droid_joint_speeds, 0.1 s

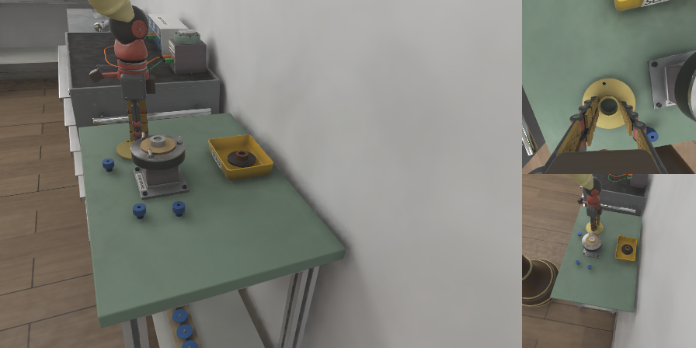R joints -35 47 24 73 0 36 33, 577 392 32, -1 0 -100, 4 -100 0, 44. Torso joints 407. Camera 662 -508 507, 22 81 -54, 97 -21 9

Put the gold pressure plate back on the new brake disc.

[0.01, -0.34, -0.06, 0.16, 0.00, 0.23, -0.01, 0.74, 0.000]
